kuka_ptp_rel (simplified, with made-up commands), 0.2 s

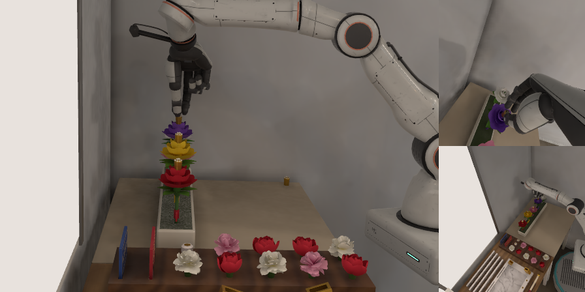R joints 21 35 55 -74 113 57, 624 -362 261, 0 0 -100, -44 -90 0, 10, tips 22 51 176, 34 82 178, 9 82 178, -14 57 93, -31 55 84. Torso joints 430. Base. Camera 1030 1157 553, -32 -92 -24, -95 31 5

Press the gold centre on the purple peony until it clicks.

GRIP(2.6)
SET_thumb({thumb_x 0.1, thumb_y 2.9, thumb_z 0.8})
SET_index({index_x 0.7, index_y -4.5, index_z 0.7})
SET_middle({middle_x 0.0, middle_y -6.2, middle_z 0.7})
SET_ring({ring_x 0.0, ring_y 0.1, ring_z 0.8})
SET_little({little_x 0.6, little_y 0.0, little_z 1.0})
